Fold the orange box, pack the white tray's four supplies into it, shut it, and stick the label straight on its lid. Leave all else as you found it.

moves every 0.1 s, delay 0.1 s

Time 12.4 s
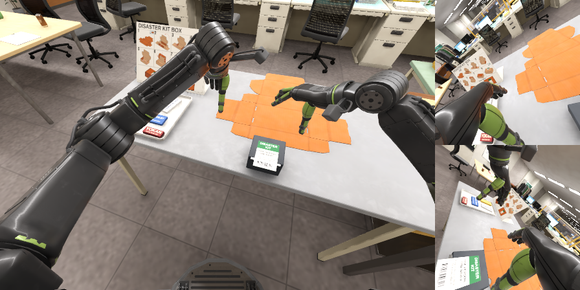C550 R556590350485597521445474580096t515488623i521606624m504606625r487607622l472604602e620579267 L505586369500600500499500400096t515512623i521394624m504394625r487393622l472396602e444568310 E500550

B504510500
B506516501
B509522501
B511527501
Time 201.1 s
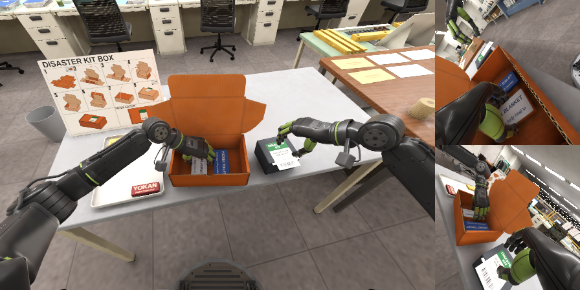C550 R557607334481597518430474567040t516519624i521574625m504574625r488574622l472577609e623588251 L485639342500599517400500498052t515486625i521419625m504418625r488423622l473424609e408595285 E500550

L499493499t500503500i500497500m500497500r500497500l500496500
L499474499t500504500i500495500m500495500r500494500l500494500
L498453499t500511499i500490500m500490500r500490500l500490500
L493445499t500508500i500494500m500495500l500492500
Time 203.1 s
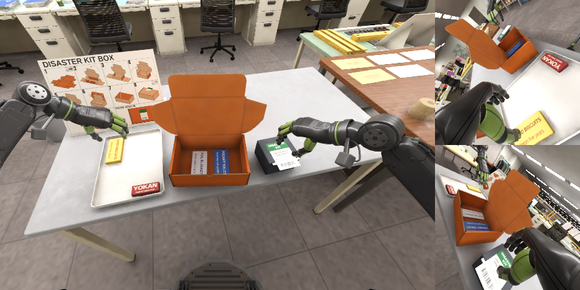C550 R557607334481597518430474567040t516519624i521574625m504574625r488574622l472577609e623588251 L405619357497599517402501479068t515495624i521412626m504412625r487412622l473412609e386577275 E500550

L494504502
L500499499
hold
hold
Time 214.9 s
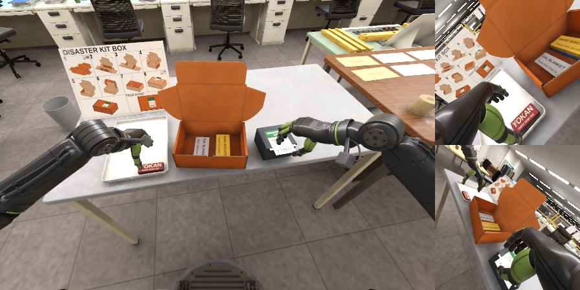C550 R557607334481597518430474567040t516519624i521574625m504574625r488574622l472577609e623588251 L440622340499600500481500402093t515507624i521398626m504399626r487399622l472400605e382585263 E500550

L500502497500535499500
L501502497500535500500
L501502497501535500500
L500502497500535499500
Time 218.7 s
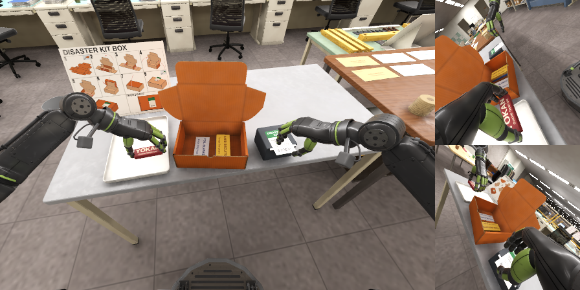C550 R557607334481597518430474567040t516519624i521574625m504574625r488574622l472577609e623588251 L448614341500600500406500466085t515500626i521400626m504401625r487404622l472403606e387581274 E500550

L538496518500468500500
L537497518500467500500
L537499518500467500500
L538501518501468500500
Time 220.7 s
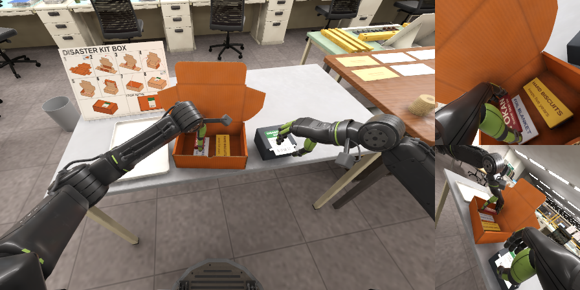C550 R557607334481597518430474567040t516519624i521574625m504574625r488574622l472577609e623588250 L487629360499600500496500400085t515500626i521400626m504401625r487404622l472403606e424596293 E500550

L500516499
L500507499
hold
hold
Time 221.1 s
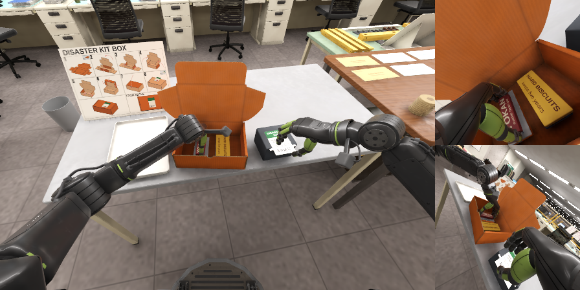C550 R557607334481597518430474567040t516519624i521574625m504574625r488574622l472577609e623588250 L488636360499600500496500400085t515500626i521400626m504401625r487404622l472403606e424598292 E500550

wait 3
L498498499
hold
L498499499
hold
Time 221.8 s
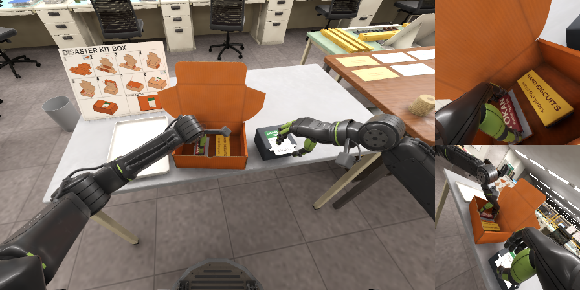C550 R557607334481597518430474567040t516519624i521574625m504574625r488574622l472577609e623588250 L487636360500600500496500400085t515500626i521400626m504401625r487404622l472403606e424598292 E500550

hold
R490488503501503500500 L499498499t501470499i500519503m501512500l500501501
R481477507501506501500 L499497499t500490501i500506501m500504500l500500501
R477473509501507501500 Lt500501500i500499500m500499500r500499500l500499500
R477474509501507501500 L499494500t500503500i500497499m500497500r500496500l500497498
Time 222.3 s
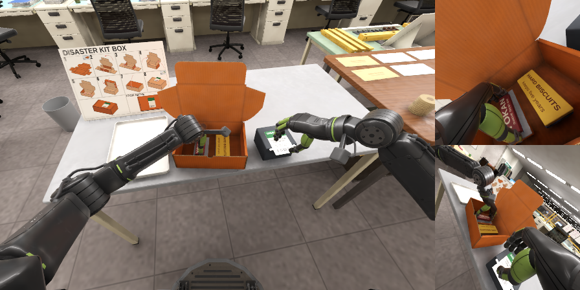C550 R552601337481596520434473571040t516519624i521574625m504574625r488574622l472577609e619590258 L487636360500600500496500400087t515501625i521400626m504400625r487404622l472404606e424598292 E500550

R477474509501507500500 L500480499t500504500m500495500r500495500l500494497e498491507
R478474509501506500500 L500464498t500507498i500497499m500494500r500491500l500492496
R478473509502506501500 L499457498t500507498m500496500l500493496
R479475508502506501500 L499460499l499495497
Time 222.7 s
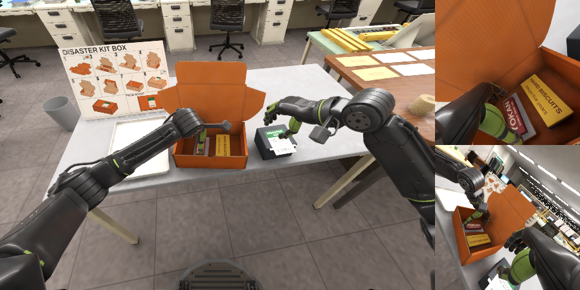C550 R543590341483596523442472576040t516519624i521574625m504574625r488574622l472577609e612590271 L487625360500600500496500400096t514508624i521398625m504394625r487396622l472397603e424592295 E500550

R486485504501504501500 L499475499t501503499i500497499l499498499
R494494500
L500498499
hold
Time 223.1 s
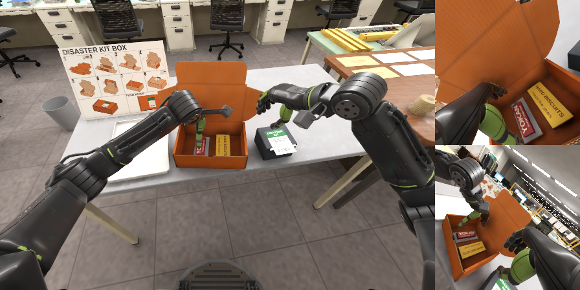C550 R538585343483595525446470579040t516519624i521574625m504574625r488574622l472577609e609589275 L487617360500600500496500400096t515512623i521394624m504394625r487394622l472395602e424590297 E500550

R500499499
hold
L499499499
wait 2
R484481506501505500500 L494499497500511500500t500482502i500512501m500512500r500511500l501509505
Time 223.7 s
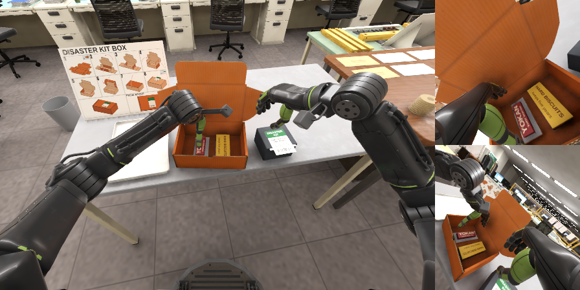C550 R538585343483595525446470579040t516519624i521574625m504574625r488574622l472577609e609589275 L487617360500600500496500400096t515512623i521394624m504394625r487394622l472395602e424590297 E500550

R468463514501510501500 L489499495500523500500
R460455517502512501500 L485499495500527499500t500485501i500512500m500511500r500510499l500509504
R460456517502512501500 L485499495500527499500t500489500i500511500m500512500r500510499l500510504
R463459520502511501500 L487498495501527499500t499489500i500512500m500512500r500511500e476491492
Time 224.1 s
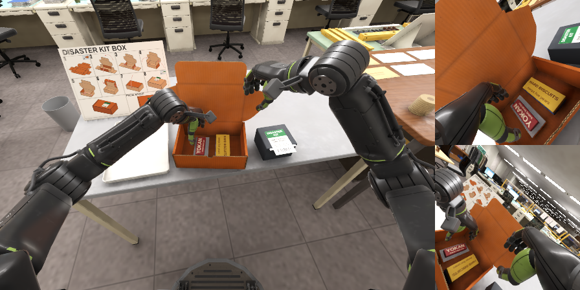C550 R524568351486595529460468586040t515519624i521574625m504574625r488574622l472577609e593581294 L483617358500600500460500408067t515492625i521411625m504409626r487408621l472407608e414588293 E500550

R465464525502511501500 L488498494501527500500t500495500i500512500m500512500r500512500l500509501
R467473534501511500500 L488499494500527500500t500497500i500505500m500505500r500505500l500510500
R469481543501511500500 L488499495500527500500t500498500i500504500m500505500r500505500l500503499
R471489548501510500500 L488499495500527500500r500504500l500503500
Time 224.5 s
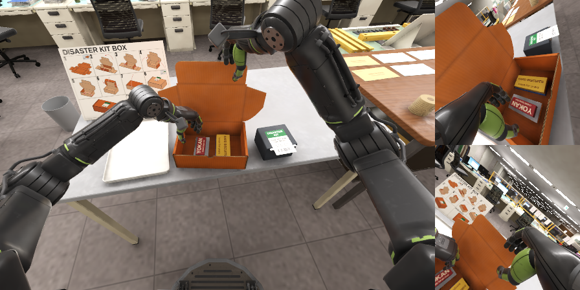C550 R509556366491594532475467591040t516519624i521574625m504574625r488574622l472577609e574568306 L477617356500600500427500431050t515485625i521421625m504420626r487419622l473419609e406585290 E500550

R474499547501509500500 L488499494500527500500i500502500m500501500
R483520532501506501500 L488498494500527500500t501490498i500506499m500503499
R493539516501503501500 L489498494500527500500t500499500i500499500m500501500
R500539505 L490499494500527500500i500498500
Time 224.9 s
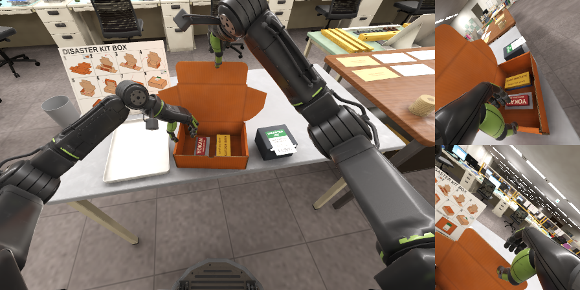C550 R502563381494594533483467593040t516519624i521574625m504574625r488574622l472577609e564567308 L472616354500600500406500466040t515479624i521426625m504423625r487422622l473420609e405582290 E500550

R502525500 L490500494500528500500
R501511498501500500500 L489502495500527500500t500502500
L489506495500526501500
L492518496500520501500
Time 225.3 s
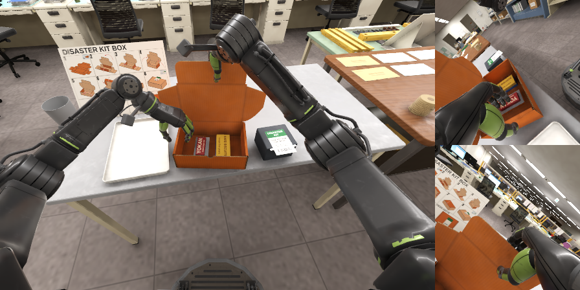C550 R501570381494594534484466593040t516519624i521574625m504574625r488574622l472577609e564572306 L467618352500600500400500506046t515483625i521423625m504423626r487422622l473420609e407581293 E500550

R501499499 L495528497500513500500
L498526497500506500500
L500517498
L501508499
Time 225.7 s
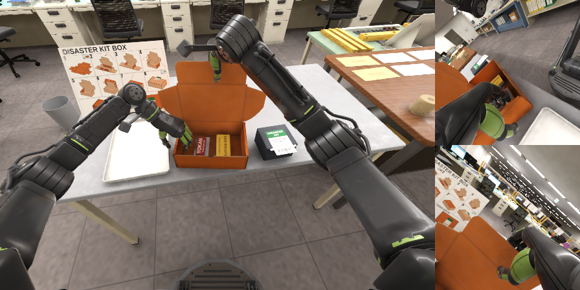C550 R501570381494594534484466593040t516519624i521574625m504574625r488574622l472577609e564572306 L465629351500600500402501517046t515484625i521423625m504423626r487422622l473420609e410584293 E500550

hold
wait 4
R502499499 L502499499
hold
hold
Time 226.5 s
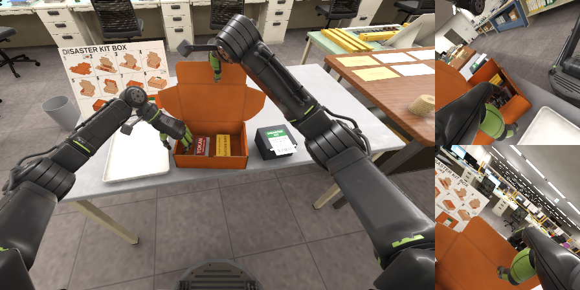C550 R501570381494594534484466593040t516519624i521574625m504574625r488574622l472577609e565572306 L466629352500600500401500517046t515484625i521423625m504423626r487422622l473420609e410585293 E500550

hold
Rt499505500i500495500m500495500r500495500l500496500 Lt500495500i500505500m500505500r500505500l500504500
hold
Ri500495500m500495500r500495500l500496500 Lt500495500i500505500m500506500r500505500l500504500
Rt500504500i500495500m500495500r500495500l500495500 Lt500495500i500505500m500506500r500505500l500504500
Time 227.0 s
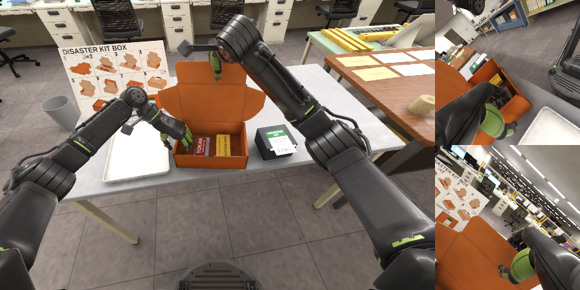C550 R501570381494594534484466593031t515524624i521570625m504570625r488570622l472573609e565572306 L466629352500600500401500517038t515480625i521427625m504427626r487426622l473424609e410585293 E500550

Rt500504500i500495500m500495500r500495500 Lt500496500i500505500m500506500r500505500l500504500
Rt500504500i500495500m500495500r500495500l500495500 Lt500495500i500505500m500506500r500505500l500504500
Rt500504500i500495500m500495500r500495500l500495500 Lt500495500i500505500m500506500r500505500l500504500
Rt500504500i500495500m500495500r500495500l500494500 Lt500495500i500505500m500506500r500505500l500505500
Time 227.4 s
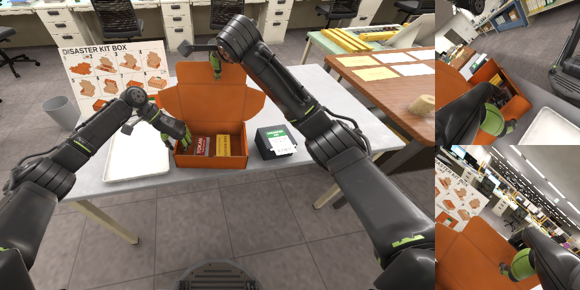C550 R502570381494594534484466593021t515528624i521564625m504564626r488564622l472568609e564572306 L466629352500600500401500517025t515474625i521433625m504435626r487433622l473429609e410585293 E500550

Rt500504500i500495500m500495500r500494500l500494500 Lt500495500i500505500m500506500r500505500l500505500
Rt500504500i500495500m500495500r500494500l500494500 Lt500495500i500505500m500506500r500505500l500505500
Rt500505500i500495500m500495500r500494500l500494500 Lt500495500i500505500m500506500r500505500l500505500
Rt500505500i500494500m500494500r500494500l500494500 Lt500495500i500505500m500506500r500505500l500505500
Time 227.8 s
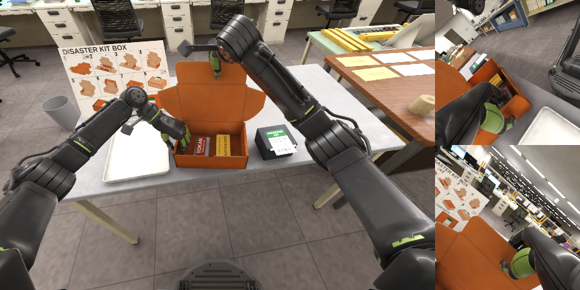C550 R502570381494594534484466593011t515532624i521559626m504558626r488557622l472561610e565572306 L466629352500600500401500517014t515469625i521439625m504442626r487438622l473434609e410585293 E500550

Rt500505500i500494500m500494500l500494500 Lt500495500i500505500r500505500l500505500
Rt500505500i500495500 Lt500498500i500501500m500502499r500506500l500507500
Rt501508498i499495498m500498499r500495500l500494500 Lt501484494i499508497m500506497r500507500l500509500
Rt503523490i498487494m500496497 Lt503469486i499515493m501510495
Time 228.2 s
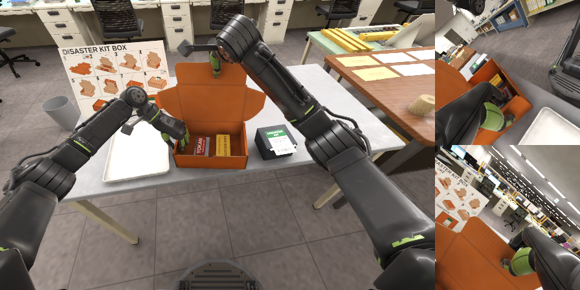C550 R501570381494594534484466593002t515536625i522554627m504551626r488551622l472553610e564572307 L466629352500600500401500517007t515465625i521442626m504445626r487446622l473443610e410585293 E500550

Rt505537480i498480489m500492494 Lt505461478i499521490m501513493r501506497
Rt505538478i499478488m500490494 Li499521490r502508497
Ri499476488m501489494r501493496 L501498499t505462479i500522490m500514493r502507497l500501500
Rr502492496l501498499
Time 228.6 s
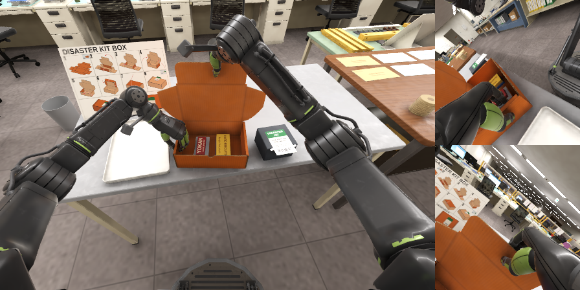C550 R501571381494594533483466593000t516541623i520553625m502550624r487549623l472549610e564572306 L466629352500600500402500518003t516462624i518444625m504445626r487448622l473448609e410585293 E500550

Rm503489494
hold
hold
hold
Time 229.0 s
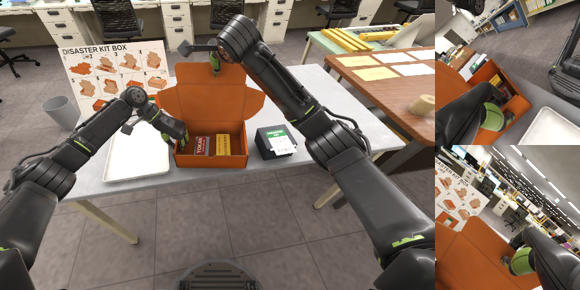C550 R501570381494594533483466593000t516540624i520553626m507550625r488548622l472548609e565572306 L466629352500600500402500518003t516463624i520444625m501446626r488448622l473449610e410585293 E500550

R501499495509501502500
R502500491518501504500
R502502490522500504500 Lt504462479m504514493
R502502492522500504500
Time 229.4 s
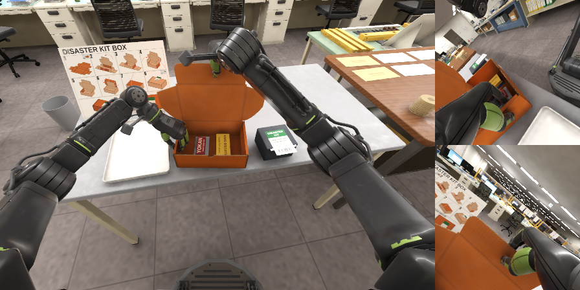C550 R502571379491587549485451586000t516540624i520552625m507550625r488547622l472549609e570580303 L466629352500600500402500518003t516463624i520444625m501446626r488448622l473449610e411585293 E500550

R502503495521501504500e514525485
R502504497522501505500e511524484
R502506499522501505500
R502508499522500505500
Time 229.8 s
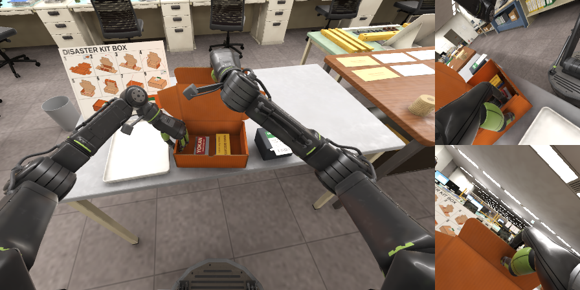C550 R501572378487567573488426566000t516539624i520552625m507550624r488547622l472549609e575591296 L466629352500600500402500518003t516463624i520444625m501447626r488448622l473449610e411585293 E500550

R502511497522500505500t503538478i498478489r501494497l501498499 Lt503462479m504514492
R502514495522501505500
R502519493522501506500e494532473
R502524492522501506500e494529474
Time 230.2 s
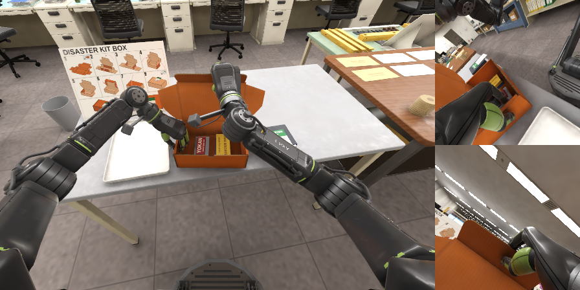C550 R501574378485544589491410543000t516539624i522552625m507550625r488548622l472550609e575601289 L466630352500600500402500518003t516463624i520444625m501447626r488448622l473449610e411585294 E500550

R502528494521501505500t503536480i497479490r501492496l502496499
R502529498520500505500
R502529502520500505500
R502527503519499505500t504538479i498481490r502490495l501499499
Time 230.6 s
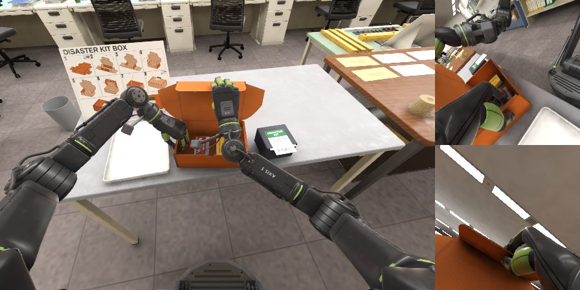C550 R501582375483508598497400507000t515538624i521550625m507550624r487550623l473548609e571610282 L466629352500600500402500518003t516463624i520444625m501447626r488448622l473449610e411585294 E500550

R502518502511499504500 Lt502463479m504515491
R502512502502499502500
Lm503514492
Lt501463479m500513493
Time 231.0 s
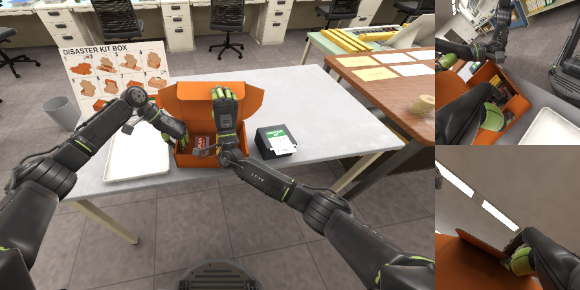C550 R501585376483490598500400490000t515538624i521550625m508551625r487551623l473549609e569608284 L466629352500600500402500517003t516463624i520444625m506446626r488448622l473449610e411585294 E500550

Rt505538478i498482491m498488494r503488494l500499500 Lm497512494
hold
R502508500t503530486i498486494m496490495r501491496
R502506498493500501500t501511497i499495498m498495498r500497499 Lm501514492
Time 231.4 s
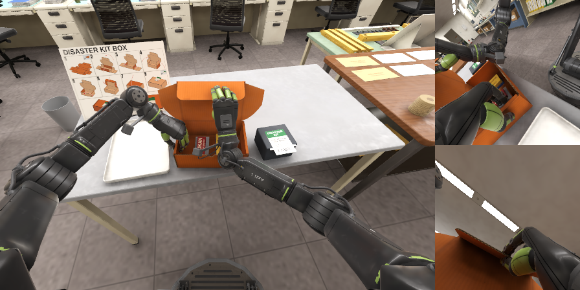C550 R501585376483490598500400490000t515538624i521550625m509551625r488551623l473549609e568608284 L466629352500600500402500517003t515462624i520444625m504446626r488448622l473449610e411585294 E500550

R502503494490500500500t500499500i501501500m501501500r499501500l500501500
R503501492489500499500t501497500i503502500m503503500r500503500l501502500
R502498491489499499500t500495500i501505500m501504500r500505500l500506500
R502492490487500499500t500484499i500517499m501516499r500521498l500523499
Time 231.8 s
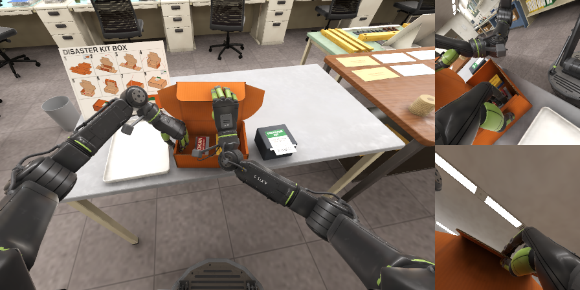C550 R501585373483502599499400502004t515536624i521554626m509555626r487555624l473551610e571611279 L466629352500600500402500517003t516463624i520444625m504446626r488448622l473449610e411585294 E500550

R502488487484500498500t500477500i501530498m498525499r500528497l500530500
R501483484482500497500t500482500i500528497m497523499r502519498e502505491
R501479481481500497500t500491500i499516498m498511500r501509499l500511499e502499500
R500478479483500497500i499500501m497502500r500501500e502495507
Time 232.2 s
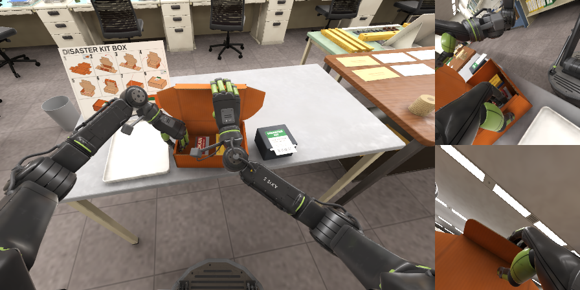C550 R501582368483523596496403522050t515515624i522582624m507579625r487580621l473580610e573614275 L466630352500600500402500517003t515463624i520444625m504446626r488448622l473449610e411585293 E500550

R499480478486500497500i500495502m498498500e501492510
R500480478487500498500i500495501e499491512
R500482479489500498500
R500489486493500498500
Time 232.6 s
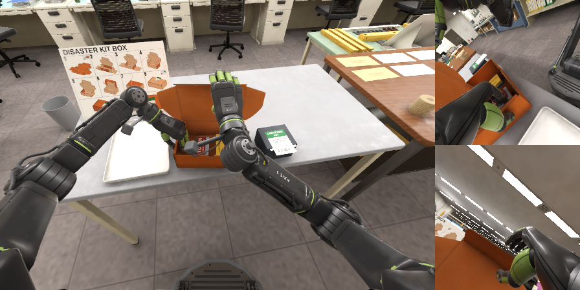C550 R501573357484546587493411546053t515513624i521581625m504580625r487581621l472583609e572610280 L466630352500600500402500517003t516463624i520444625m504446626r488448622l473449610e411585293 E500550

hold
hold
hold
R513500500497501504500t500505500i500495500m500495500r500495500l500495500 L501497499t500480492i500511496m500507497r500503498
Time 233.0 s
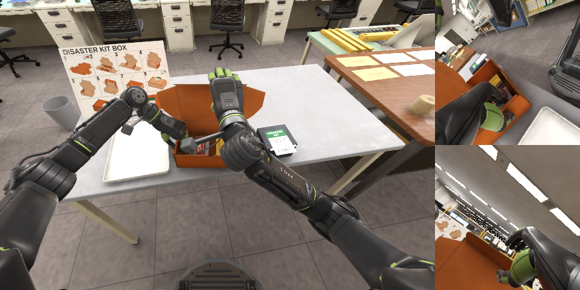C550 R501572355485550585491414549053t515513624i521581625m504580625r487581621l472583609e572610280 L466630352500600500402500517003t516463624i520444625m504446626r488448622l473449610e411585293 E500550

R525501501494501508500 Lt500499500i500501500m500501500r500501500
R530502501493501509500t500501500i500500501m500501500 L501496499t500502500i500498500m500498500r500498500l500498500
R530502501492502509500t501509499i500496500m500499500e518499494 L500493499t500503500i500496500m500496500r500496500l500495500
R530502501492502509500t500502500i500498500e518498495 L496474500499496498500t500508499i500490499m500488499r500489500l500486500
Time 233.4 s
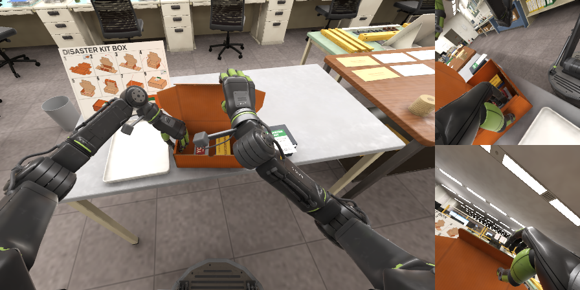C550 R509572356481555582500417556045t515517624i521577625m504577625r487577621l472578609e577611278 L466629352500600500402500517007t516465625i520442626m504445626r488447622l473448609e410585293 E500550

R529502501492502508500t501508499i500495499m500497500e517498494 L492457502497490496500t500519499i500481499m500483499r501480500l499480500
R529502501492502508500t500497500i500501500e516498493 L486459504495481493500t500515500i501486500m500486499r501484499
R529501501493503509500i500501500e517497493 L480471506493474490500t499508500m500491500r500490499l501489500
R529502502493503509500e517497493 L477482507492471488500r499495500l500493500
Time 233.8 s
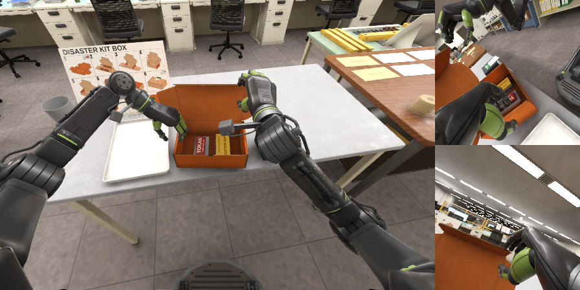C550 R521574356476561575512425565037t515522624i521574625m504575625r487576621l472578609e584610275 L462615353507600496400507502039t516481624i520425625m504428625r488429622l472429610e405581292 E500550

R529502502492502509500 L477485508492470487500
R530503502492502508500 L477487508491470487500e478501478
R530503502492502508500 L478487507492470488500
R529504503492502509500 L479487507492470488500
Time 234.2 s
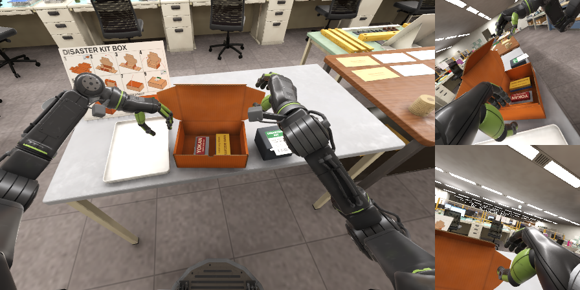C550 R535576357469567568525437573042t515518624i521575625m504575625r487576621l472578609e594608270 L452607357530595492416523451043t515482624i521424625m504425625r487425622l472422610e393581281 E500550

R528505505491502510500 L480488507492470488500
R526507509490503511500 L481489509492470488500
R523509513490503512500 L483490510492470487500
R519512516490503512500 L486491512492470487500
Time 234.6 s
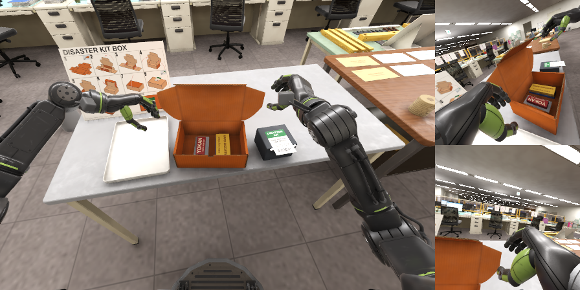C550 R546579361460570559537453580042t515518624i521575625m504575625r487576621l472578609e598606269 L444602362549587499451527417043t515482624i521424625m504425625r487424622l472422610e386581272 E500550

R515514518490503511500 L489491515492470488500
R512515520490503511500 L492492517491470488500
R511516521490503511500 L495492519491470488500
R510517521490502512500 L498493520492470488500
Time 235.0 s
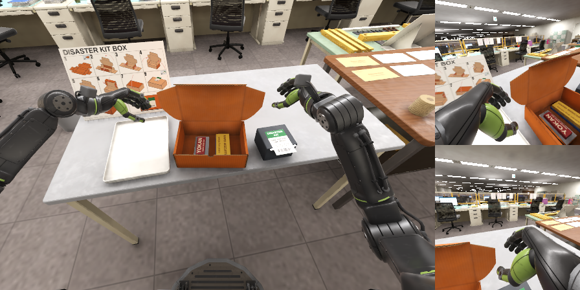C550 R552586369450571550547473584042t515518624i521575625m504575625r487576621l472578609e596606271 L439599370562577514497520402043t515482624i521424625m504425625r487424622l472422610e383580269 E500550

R510516521490503512500 L499494521492470488500
R510516521490503511500 L500493522492469487500
R507515519491503511500 L501493521493471488500
R495510511496503509500e492501506 L511496512497481490500
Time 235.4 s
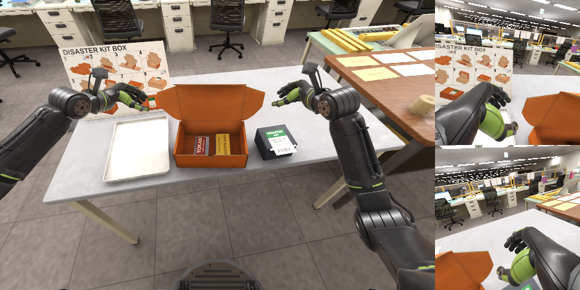C550 R556593378439568541552495585042t515518624i521575625m504575625r487576621l472578609e592604276 L439596380565568534543505410043t515482624i521424625m504425625r487424622l472422610e388583274 E500550

R482503502501502507500 L521498503501491492500
R474499497504502506500 L525500498503496493500e511513504
R473499497505503506500 L526500498505497494500e512513503
R473500498505503507500 L527501498505498494500
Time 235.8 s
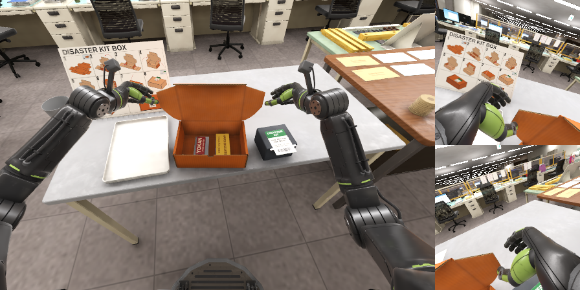C550 R547595380434560545556500583042t515518624i521575625m504575625r487576621l472578609e586608276 L448595382567560544555500416043t515482624i521424625m504425625r487424622l472422610e394588276 E500550

R476501499504502506500 L525500499504498494500
R486500499 L516500499502499496500
R496499499501500501500
hold
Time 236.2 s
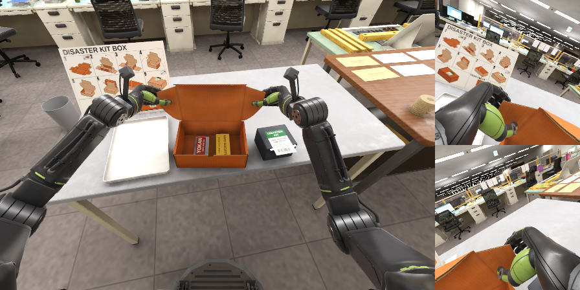C550 R539595380431553549558500582042t515518624i521575625m504575625r487576621l472578609e581611275 L456596382570553548557500418043t515482624i521424625m504425625r487424622l472422610e398593277 E500550

hold
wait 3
L500500499
hold
hold
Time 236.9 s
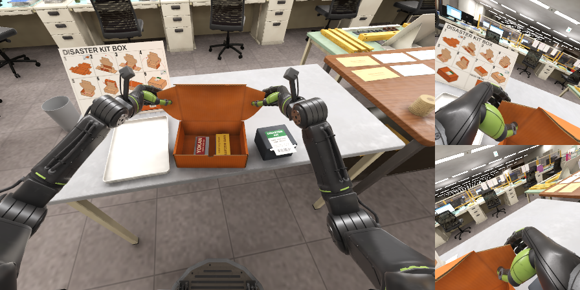C550 R539595380431553549558500582042t515518624i521575625m504575625r487576621l472578609e581611275 L456596382570553548556500417043t515482624i521424625m504425625r487424622l472422610e398593277 E500550

hold
Rt500504500i500496500m500496500r500495500l500494500 Lt500495500i500505500m500505500r500506500l500503500
hold
Ri500496500m500496500r500495500l500494500 Li500505500m500505500r500506500l500503500
Rt500503500i500496500m499496500r500496500l500495500 Lt500497500i500505500m500505500r500506500l500504500
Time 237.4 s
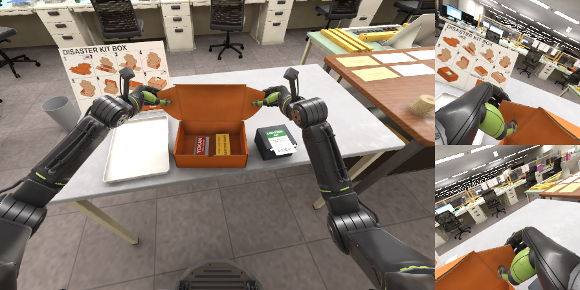C550 R539595380431553549558500582034t515522624i521571625m505571625r487572621l473572609e581611275 L456596382570553548556500417033t515478624i521429625m504430625r487430622l472425610e398593277 E500550

Ri500496500m499496500r500496500l500495500 Lt500497500i500505500m500505500r500506500l500504500
Rt500503500i500496500m500496500r500501500l500495500 Lt500497500i500505500m500505500r500506500l500504500
Rt500503500i500496500m500496500l500495500 Lt500497500i500505500m500505500r500506500l500505500
Rt500503500i500496500m500496500l500495500 Lt500497500i500505500m500505500r500506499l500505500
